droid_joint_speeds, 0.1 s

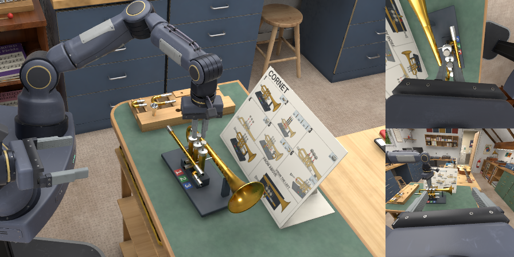R joints 39 -38 -15 137 65 72 59, 292 -264 398, 86 48 -15, 50 -86 13, 110. L joints 12 59 62 73 -64 91 -28, 548 83 193, 0 0 -100, -98 -22 0, 15. Torso joints 576. Base. Camera 542 -982 1130, -1 76 -65, 99 7 7

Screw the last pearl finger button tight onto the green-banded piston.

[0.00, 0.00, 0.00, 0.00, 0.00, 0.00, 0.00, 0.00, 0.05, 0.07, 0.12, -0.01, -0.08, 0.08, -1.76, 0.77, 0.001, 0.000, 0.000, 0.00]
